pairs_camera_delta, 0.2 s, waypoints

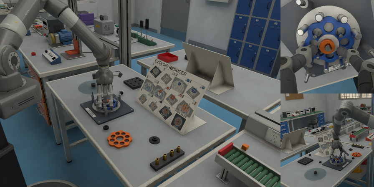R -204 20 1284, -2 87 49, 14 49 -86, 40, tips 0 -33 176, 30 124 157, 0 30 178, -30 122 160. Base. Camera 722, 2 -87 -48

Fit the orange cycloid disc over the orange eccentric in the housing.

position x=+1 y=-24 z=-14 grip=+3 thumb thumb_x=+0 thumb_y=-4 thumb_z=+0 index index_x=+0 index_y=+1 index_z=+0 middle middle_x=+0 middle_y=+4 middle_z=+0 ring ring_x=+0 ring_y=+3 ring_z=-2 | base forward=+0 left=+0 turn_left=+0.0
